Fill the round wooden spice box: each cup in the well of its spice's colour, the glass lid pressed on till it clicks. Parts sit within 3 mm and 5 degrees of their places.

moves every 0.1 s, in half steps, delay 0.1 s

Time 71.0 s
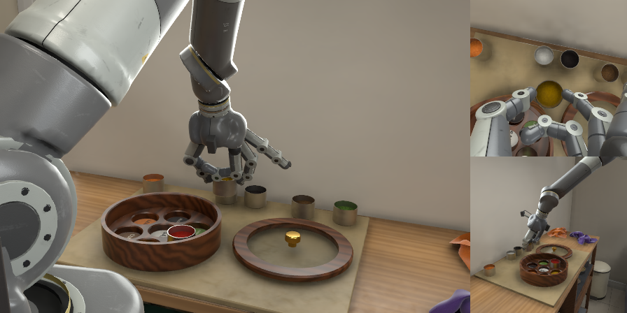C519 R498595495511591540598497482045t500466675i530626655m500534678r470475619e500475390

R439460430498512501500e447440453
R438476424497512499500e442446456
R435488420497512499500
R434500418498512501500
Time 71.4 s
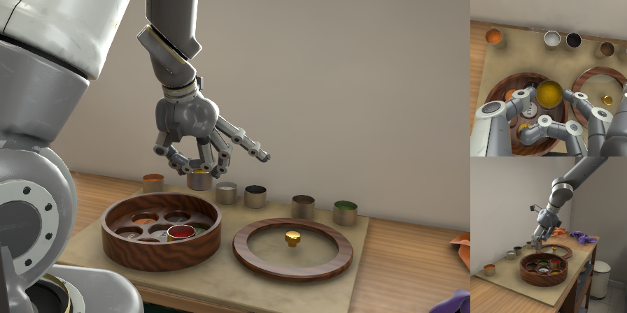C519 R485587479515591539596496473045t500466675i530626655m500534678r470475619e488461379

R433510419498510501500
R438520423498510501500
R445526431498508501500
R456528445497506499500
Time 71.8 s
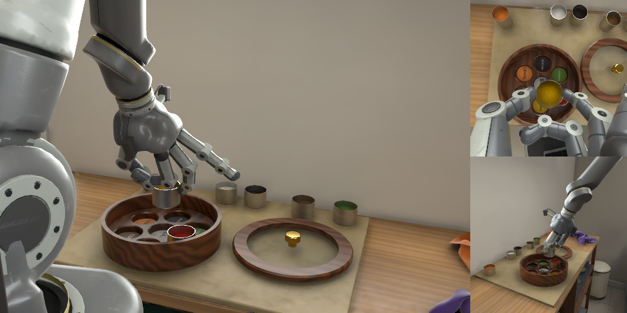C519 R471589461517591538594497465045t500466675i530626655m500534678r470475619e474453372

R467528459499506498500
R478526473e476502510
R489518486e472500508
R495508496498500501500e479500504
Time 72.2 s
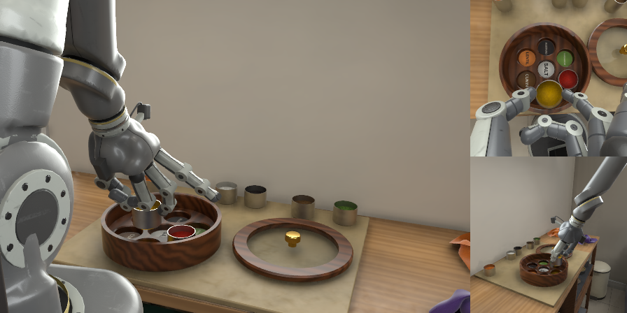C519 R465595453519591537593496462045t500466675i530626655m500534678r470475619e466452372

hold
hold
hold
R499508498e480500506
